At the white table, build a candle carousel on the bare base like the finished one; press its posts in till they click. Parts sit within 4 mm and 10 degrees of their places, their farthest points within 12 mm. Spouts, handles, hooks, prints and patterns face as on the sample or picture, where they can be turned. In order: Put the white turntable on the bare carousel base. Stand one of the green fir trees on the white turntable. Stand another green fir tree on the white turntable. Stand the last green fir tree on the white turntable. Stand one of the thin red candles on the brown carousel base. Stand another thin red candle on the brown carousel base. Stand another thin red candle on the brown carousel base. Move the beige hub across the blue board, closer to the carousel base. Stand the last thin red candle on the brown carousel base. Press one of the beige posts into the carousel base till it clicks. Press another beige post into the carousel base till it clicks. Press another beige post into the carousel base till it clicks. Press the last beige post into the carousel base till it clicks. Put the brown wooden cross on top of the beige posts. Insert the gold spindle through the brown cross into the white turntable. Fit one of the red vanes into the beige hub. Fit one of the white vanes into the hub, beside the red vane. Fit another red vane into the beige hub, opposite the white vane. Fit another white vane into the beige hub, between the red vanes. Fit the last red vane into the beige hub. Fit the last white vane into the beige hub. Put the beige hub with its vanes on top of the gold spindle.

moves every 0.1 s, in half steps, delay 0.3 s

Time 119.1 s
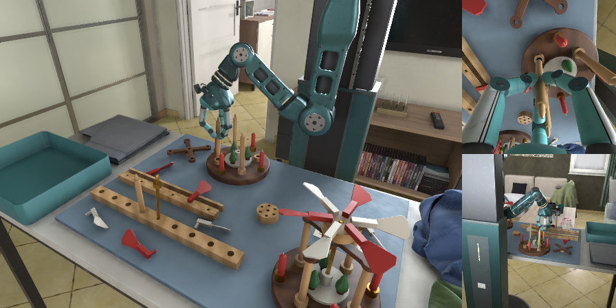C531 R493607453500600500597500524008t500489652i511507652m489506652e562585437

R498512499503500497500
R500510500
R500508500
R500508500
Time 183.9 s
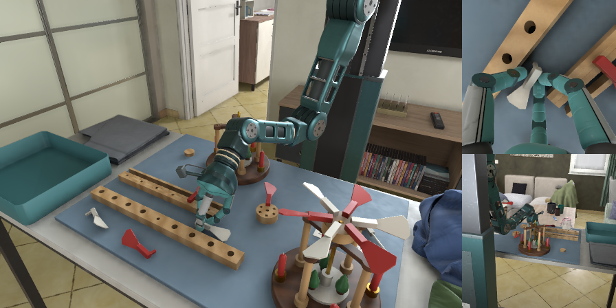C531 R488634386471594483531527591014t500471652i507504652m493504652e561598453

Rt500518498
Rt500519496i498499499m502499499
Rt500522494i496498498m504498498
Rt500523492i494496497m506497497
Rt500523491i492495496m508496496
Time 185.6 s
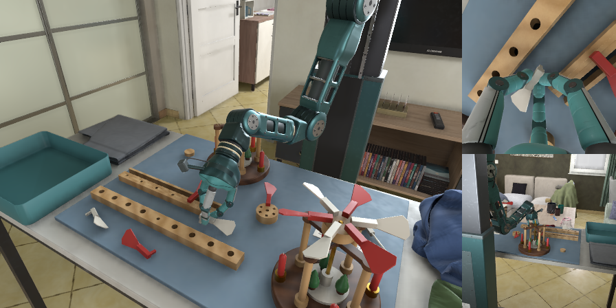C531 R493627387476596483525523594004t500482656i505503651m495503651e561597452

R608490531509454481500
R604496532508454483500
R595502530506458484500
R572510528505468486500
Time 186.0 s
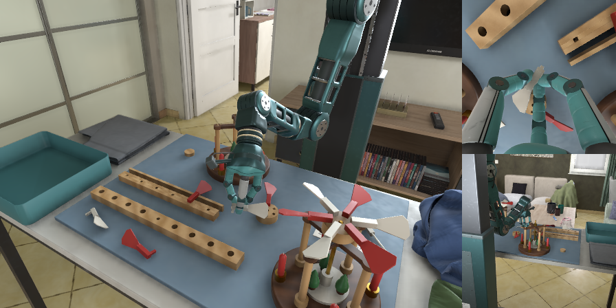C531 R515623392492599486497514599003t500482656i505503650m495503650e565599455

R548516522505480488500
R525512514504490493500
hold
hold
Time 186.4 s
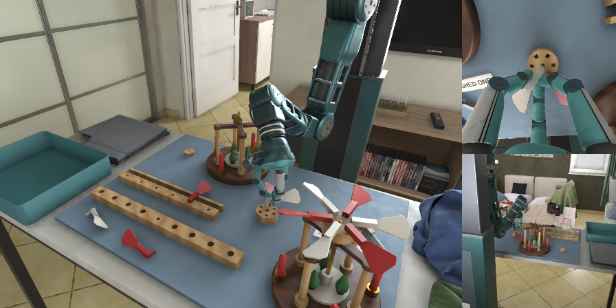C531 R533624399505599489473512595003t500482656i505503650m495503650e569601459

hold
R501504502494500500500
R499506504485498500500
R500508506482498501500
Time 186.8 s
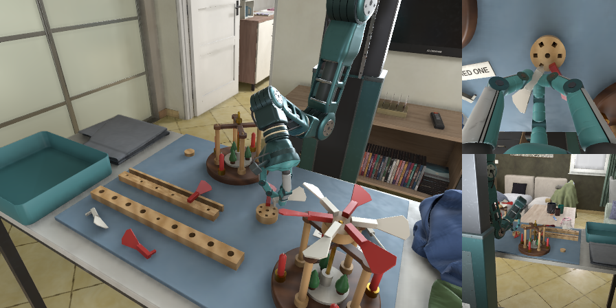C531 R535625400507599491470511595003t500482656i505503650m495503650e570601459

R499508504482500501500
R501508502
R500506500496500499500
R500508500
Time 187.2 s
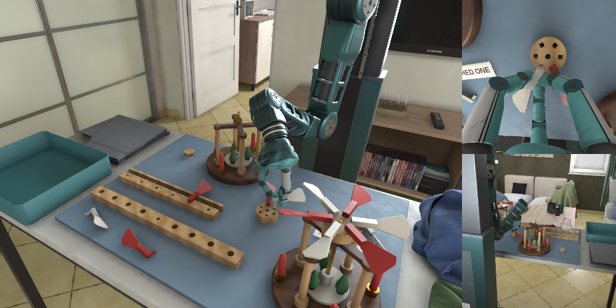C531 R535626400507598479469522593003t500482656i505503650m495503650e573602463

R500508500
R500506500
hold
hold
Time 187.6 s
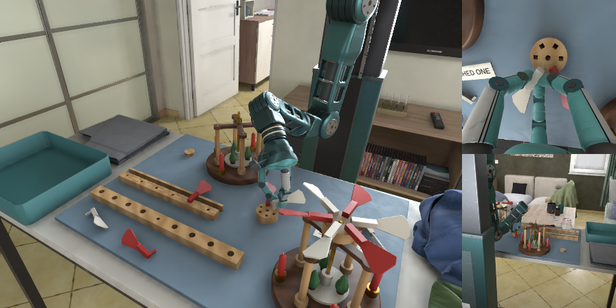C531 R535627400508597477470524592003t500482656i505503650m495503650e574602464

R498504499503500495500
R496504499504500491500
R496506499504500491500
R498506499502500491500
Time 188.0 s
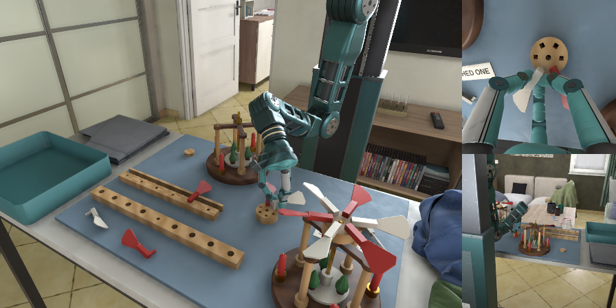C531 R535628400509597478470524592003t500482656i505503650m495503650e574602464

R498504499503502495500
hold
hold
R500504500500500500500
